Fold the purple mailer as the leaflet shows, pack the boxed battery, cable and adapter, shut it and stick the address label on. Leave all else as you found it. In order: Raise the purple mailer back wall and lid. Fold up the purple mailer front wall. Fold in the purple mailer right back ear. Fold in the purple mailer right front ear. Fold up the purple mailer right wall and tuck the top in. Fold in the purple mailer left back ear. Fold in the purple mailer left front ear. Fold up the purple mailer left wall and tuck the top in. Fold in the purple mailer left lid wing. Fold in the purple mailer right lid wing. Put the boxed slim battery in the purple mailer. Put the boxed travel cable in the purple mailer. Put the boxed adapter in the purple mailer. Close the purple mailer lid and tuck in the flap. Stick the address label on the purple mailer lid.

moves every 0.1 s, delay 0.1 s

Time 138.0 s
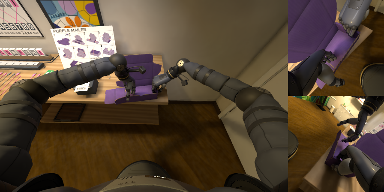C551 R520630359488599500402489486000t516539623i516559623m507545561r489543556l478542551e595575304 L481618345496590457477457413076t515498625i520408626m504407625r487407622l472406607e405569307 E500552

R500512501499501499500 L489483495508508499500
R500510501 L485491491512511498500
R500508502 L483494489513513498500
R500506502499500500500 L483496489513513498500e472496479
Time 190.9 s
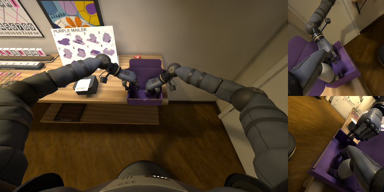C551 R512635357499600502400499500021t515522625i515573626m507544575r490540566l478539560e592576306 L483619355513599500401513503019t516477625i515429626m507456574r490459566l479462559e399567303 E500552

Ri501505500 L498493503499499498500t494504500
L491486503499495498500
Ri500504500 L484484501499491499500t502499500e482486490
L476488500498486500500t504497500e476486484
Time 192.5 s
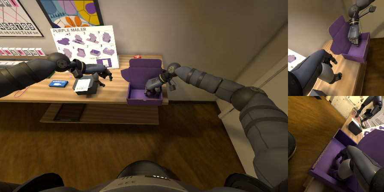C552 R512635356499600501400499500022t515521624i515572626m507544575r490540566l478539560e592576305 L449604356522597504433518428020t515478624i515429626m507456574r490459566l479462559e372555276 E500552

Rt504501501 L498500515503485490500
Rt504502501i500500501 L500501516504485490500
L502502519505486489500
L507505524506488488500
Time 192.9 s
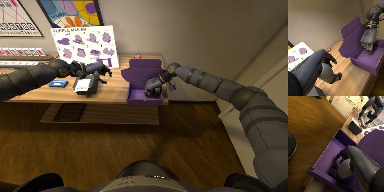C551 R512635356500600501400500500021t515522625i515572626m507544575r490540566l478539560e592576305 L449603363536592518458533416020t515478624i515429626m507456574r490459566l479462559e371557274 E500552

Ri500500499 L513507528507489488500
L520508525507492490500
Rt503502500 L524508519505495493500
Ri500499500 L526508509503497496500
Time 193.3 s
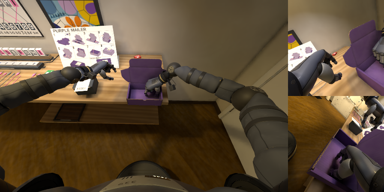C552 R512635356501600501400501500021t515522625i515573625m507544575r490540566l478539560e592576305 L457605373546583531473546415020t515478624i515429626m507456574r490459566l479462559e376567279 E500552

Rt503502500i500498501 L526507500
L519505489
Ri500498500 L511503481
Ri500498500 L507502476
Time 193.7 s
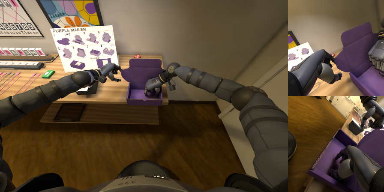C552 R511635356500600501400500500022t515522625i515572626m507544575r490540566l478539560e592576305 L465606369547582533475548416020t515478624i515429626m507456574r490459566l479462559e378574279 E500552

L508502474
Rt503503500 L515502478
Ri500498500 L524501484i501502499
Rt503504499 L530501492e512512511
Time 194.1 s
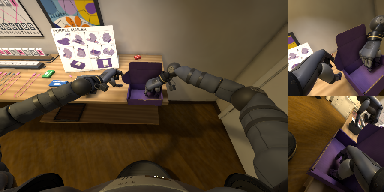C551 R512635356500600501400500500022t515521625i515572626m507544575r490540566l478539560e592576305 L470606359546582533476548416021t515478624i514428626m507456574r490459566l479462559e377578274 E500552

L532501501i502501499e517511518
Rt503505499i501498500 L531501511e521510522
Ri501498500 L527502519i501500500
Rt503506500 L521502523i500499501
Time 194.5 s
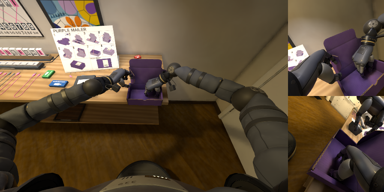C551 R512635356499600501400499500022t515521624i515572625m507544575r490540566l478539560e592576305 L483606361547582533475548416019t515477624i516431624m507456574r490459566l479462559e385584283 E500552

L515502522
Rt503506500i501497500 L508502515i500498501
L503502509i500497501
Rt503506500
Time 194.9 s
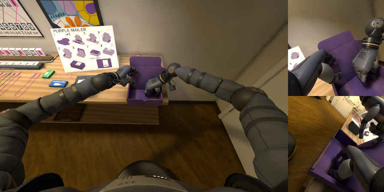C552 R512635356499600501400499500022t515521624i515572625m507544575r490540566l478539560e592576305 L487606366547582533475548416019t515477624i516431625m507456574r490459566l479462559e390585287 E500552

Ri500496500
Li499497500
Li499496500
Rt504507500i501495500
Li499496501
hold
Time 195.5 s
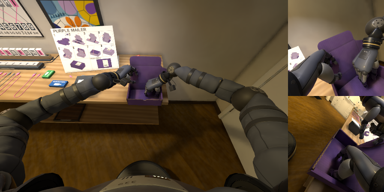C551 R512635356499600501400499500022t515521624i515572626m507544575r490540566l478539560e592576305 L487606366547582533475548416020t515477624i515429625m507456574r490459566l479462559e390585288 E500552

hold
Ri501494499 L499502499
L496502494
L491502486
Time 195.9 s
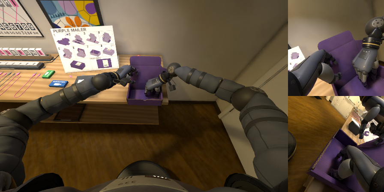C551 R512635356499600501400499500021t515522625i515572626m507544575r490540566l478539560e592576305 L487606366547582533475548416020t515477624i515428626m507456574r490459566l479462559e390585287 E500552

Rt503507499 L487502480
Ri501494499 L482500480i500499499
L477499484i500500499
Rt503508499 L473499489i500501499
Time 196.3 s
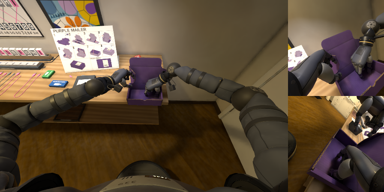C551 R512635356500600501400500500021t515521625i515572625m507544575r490540566l478539560e592576305 L481606357547582533475548416021t515477624i515427626m507456574r490459566l479462559e383584280 E500552

Ri501493499 L473499493i500502500
L477499496e484483484
L484500499e489487489
Rt503509499 L492501501e495493495
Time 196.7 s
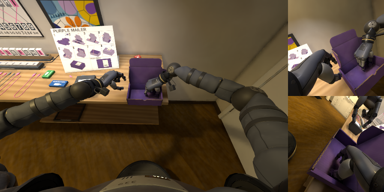C551 R512635356500600501400500500022t515521624i515572625m507544575r490540566l478539560e592576305 L469604352547582533475548416020t515477624i515428625m507456574r490459566l479462559e374577270 E500552

hold
hold
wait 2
Ri501493499
Rt503509499 L501501504
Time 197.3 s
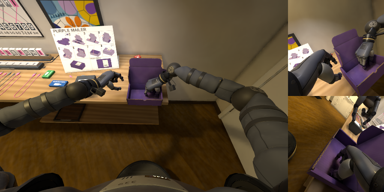C551 R512635356500600501400500500021t515522624i515572625m507544575r490540566l478539560e592576305 L468604352547582533475548416020t515477624i515428625m507456574r490459566l479462559e373576270 E500552

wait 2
Ri501493500
hold
R503518497t503505500i501498500 L500502502t500497500i500504500
R503516497t503503500i501501500 L498501501498499503500t500496500i500505500
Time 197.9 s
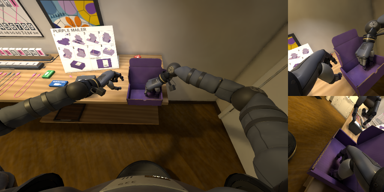C551 R512635356500600501400500500021t515521624i515571626m507544575r490540566l478539560e592576305 L468604353547582533475548416020t515477624i515428625m507456574r490459566l479462559e374576270 E500552

R503512497t503502500i501502500 L495499500496499506500i500505500
R502505497t502500500i500502500 L492497498493499511500t500497500i500505500
R502496497t502499500i500503500 L491496496491498514500t500497500i500503500
R503486498t502497500i500503500 L493496494491497515500i501504499r500500499
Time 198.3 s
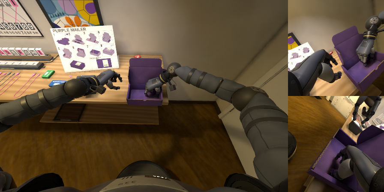C552 R512635355500600500400500500020t516523624i515573625m507544575r490540566l478539560e592576304 L466604351539588528472541413014t515474624i515434625m507456574r490459566l479462559e373572271 E500552

R504474499t499495500i500503500 L498498492490496515500t501489497i502512496m500500498r500500497l500499498
R506464499500501500500t498495500i500502500 L509501491490493514500t500499500i500503500m499500500r500501500l500499500
R508458499500502500500e513477499 L518505492491491512500t500494499i500506499m500500499r500500499l500499499
R513456499500502502500i500501500 L524507494492490511500t500491497i501508497m500500497r500500497l500499498
